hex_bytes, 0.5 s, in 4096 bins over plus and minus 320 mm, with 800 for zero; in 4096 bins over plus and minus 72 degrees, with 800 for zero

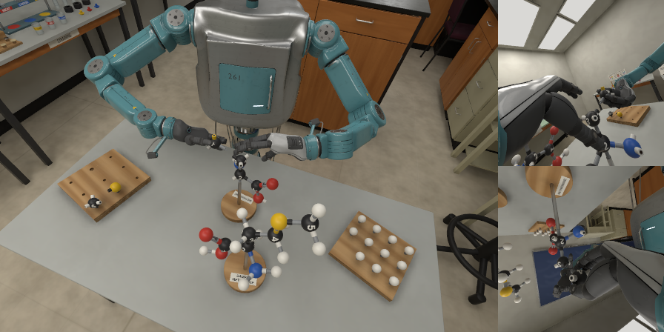R -69 510 502, 67 -39 -63, 73 51 46, 25, tips 13 25 124, 25 64 126, 6 67 126. L 35 505 466, -74 66 14, 67 67 33, 96, tips 15 11 123, 24 -103 125, 7 -105 126. Base. Camera 779, 4 77 64, 100 -5 0

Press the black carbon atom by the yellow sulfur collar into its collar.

82182F8407ED8307B9E608008008008008008008008008008727B37B971871F9CD000800800800800800800800800800800800800
